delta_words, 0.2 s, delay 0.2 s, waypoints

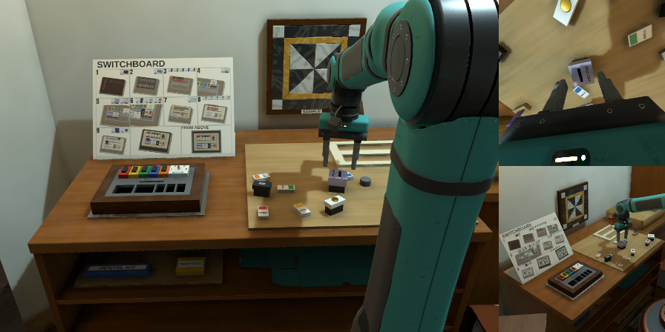R 218 457 907, 0 100 0, -97 0 23, 57. Camera 1318, 0 46 89, 100 1 0

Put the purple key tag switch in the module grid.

R left 1 down 31 cw 1
